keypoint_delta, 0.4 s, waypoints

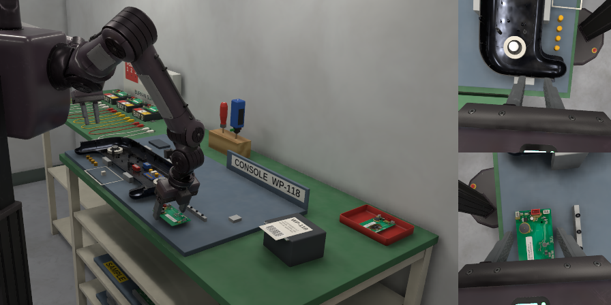R -141 625 1215, -26 91 33, 80 0 60, 74. L -499 534 1758, 20 94 -28, -80 0 -60, 30. Base. Camera 664, 1 34 94, 100 -4 0

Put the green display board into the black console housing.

R500500500514500511485500489 L500500500 B500500500
